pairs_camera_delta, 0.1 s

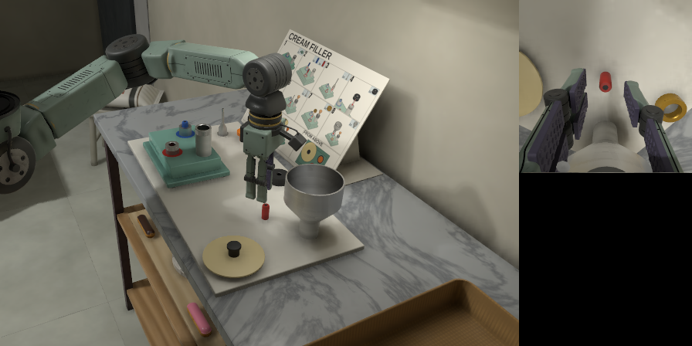R 5 29 1045, -3 85 52, 46 -45 77, 38. Camera 664, 5 -85 -53

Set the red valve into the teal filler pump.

position x=+5 y=+7 z=+2
